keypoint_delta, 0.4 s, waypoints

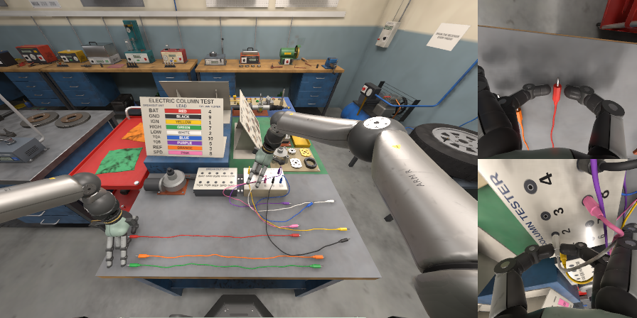R 88 601 535, -27 96 3, -27 -5 -96, 6, tips 0 -13 129, 23 97 134, 0 10 130, -23 103 129. L -437 685 245, 1 100 -9, -1 9 100, 18, tips 0 19 129, 23 -103 129, 0 -17 130, -23 -100 131. Base. Head 0 44. Camera 687, 0 70 72, 100 0 0

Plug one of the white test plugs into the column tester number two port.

R499515500499499494503500505t500517488i500502498m500473479r500500500 L500501500500501504500500495t500501500i500501501m500499500r500497497 B500500500 E499500
